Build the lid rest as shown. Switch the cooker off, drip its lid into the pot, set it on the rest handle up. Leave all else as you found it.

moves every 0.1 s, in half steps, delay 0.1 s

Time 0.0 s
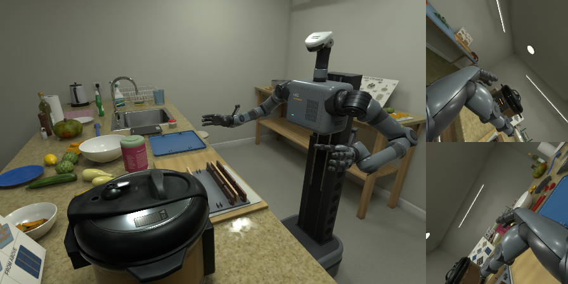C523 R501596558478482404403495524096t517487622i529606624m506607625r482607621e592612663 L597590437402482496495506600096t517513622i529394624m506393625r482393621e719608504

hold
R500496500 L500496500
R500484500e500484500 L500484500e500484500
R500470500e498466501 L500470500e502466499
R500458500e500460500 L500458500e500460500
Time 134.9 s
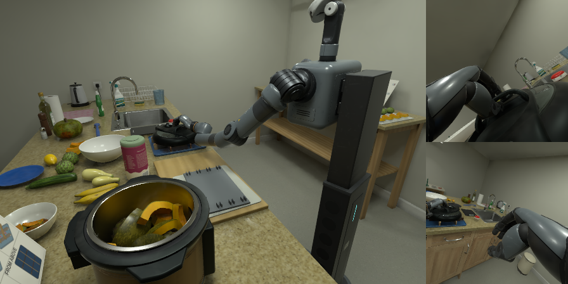C523 R603568654446584491423455545026t517525624i525568625m506568625r487540567e699575584 L443616601430553548544585471010t516470623i524443623m506445623r487443620e524592492

Lt502511500m500489501r499491501
Lt501503500r500495501
Lt500497501i500499500m500496501
L500502500t499495501i500499500
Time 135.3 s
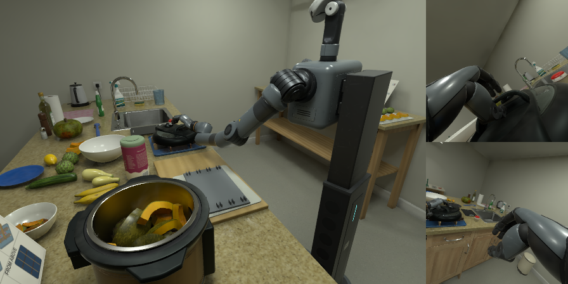C523 R604568654446584491423455545026t517525624i525568625m506568625r487540567e699575584 L444616600430553548544585470033t517481623i525431624m506431624r485431621e524593492

hold
L502496499t500498500
L501496497
L507496492
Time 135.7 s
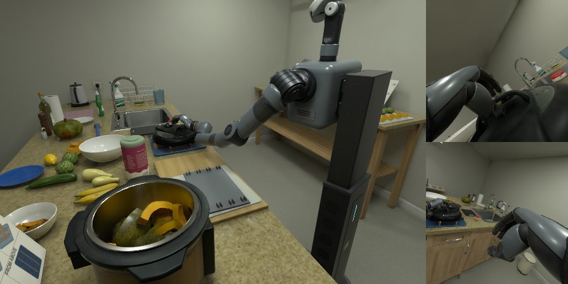C523 R604568654446584491423455545026t517525624i525568625m506568625r487540567e699575584 L444616600430554547544584470029t517476624i526431624m506430625r485430621e524593492

L521496481
L541488471
L557474462499500498500
L564458458498500497500
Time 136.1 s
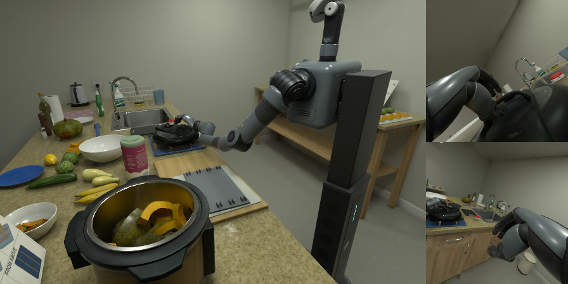C523 R603569654446584491423455545026t517525624i525568625m506568625r487540567e699575584 L450614596430554547545584470029t517476624i526431624m506430625r485430621e528597486

L559440461495500491500
L550428466493498488500
L546422468493498488500
L546424468491498489500
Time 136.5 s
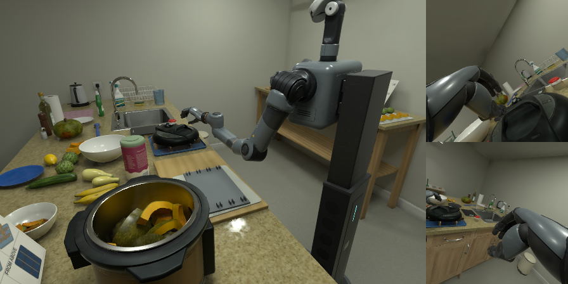C523 R604568654446584491423455545026t517525624i525568625m506568625r487540567e699575584 L463601587435561545551579467029t517476624i526431624m506430625r485430621e542606478

L546426468490500487500e507504489
L544432472490500487500e495498491
L535444477492500491500
L524462486494500494500
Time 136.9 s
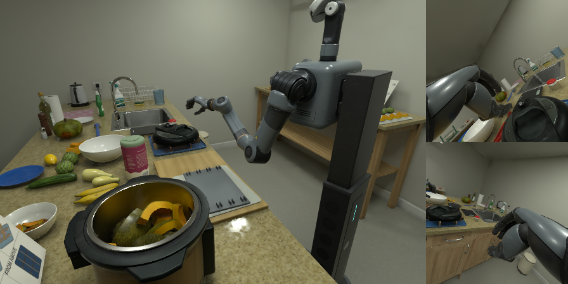C523 R604568654446584491423455545026t517525624i525568625m506568625r487540567e699575584 L472586580441569541558572461029t517476624i526430624m506430625r485430621e545608475

L510482494
L502496499499498498500
hold
hold
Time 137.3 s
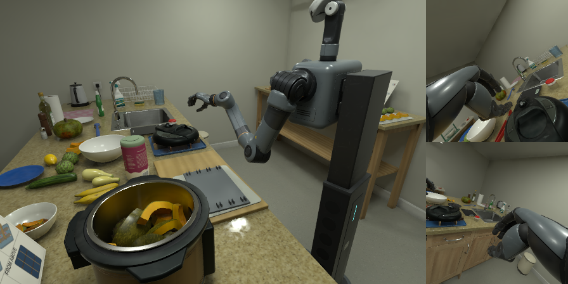C523 R604568654446584491423455545026t517525624i525568625m506568625r487540567e699575584 L475583579442571539559570460029t517476624i526430624m506430625r485430621e545608476

hold
hold
hold
hold
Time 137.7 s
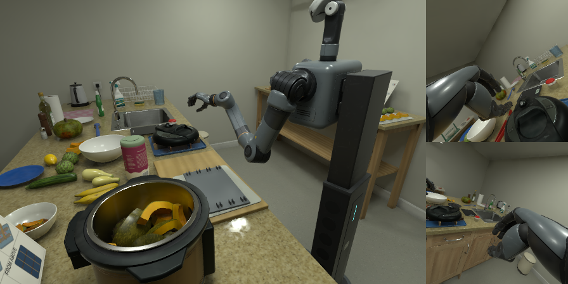C523 R604568654446584491423455545026t517525624i525568625m506568625r487540567e699575584 L475583579442571539559570460029t517476624i526430624m506430625r485430621e545608476

hold
hold
hold
hold
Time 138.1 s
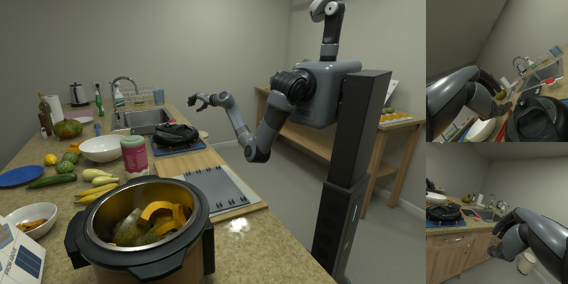C523 R604568654446584491423455545026t517525624i525568625m506568625r487540567e699575584 L475583579442571539559570460029t517476624i526430624m506430625r485430621e545608476

hold
hold
hold
hold
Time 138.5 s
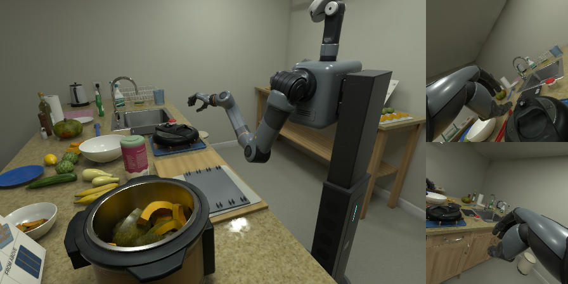C523 R604568654446584491423455545026t517525624i525568625m506568625r487540567e699575584 L475583579442571539559570460029t517476624i526430624m506430625r485430621e545608476

hold
hold
hold
hold
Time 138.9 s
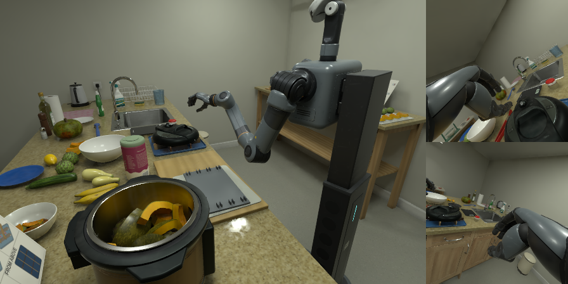C523 R604568654446584491423455545026t517525624i525568625m506568625r487540567e699575584 L475583579442571539559570460029t517476624i526430624m506430625r485430621e545608476

done
